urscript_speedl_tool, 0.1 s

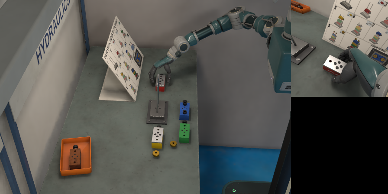R 65 1298 1714, -2 95 -32, -100 -1 5, 66, tips 15 6 125, 21 87 125, 4 87 125, -12 88 121, -28 89 109. Base. Camera 1334, -1 64 77, 100 1 0

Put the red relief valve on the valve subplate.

speedl(in_tool([-0.001, 0.007, -0.002, 0.06, 0.20, 0.04]), a=5)
rq_move(78)
set_thumb([0.000, 0.000, 0.000])
set_index([0.000, 0.000, 0.000])
set_middle([0.000, 0.000, 0.000])
set_ring([0.000, 0.000, 0.000])
set_little([0.000, 0.000, 0.000])
set_base([0.000, 0.000, 0.00])
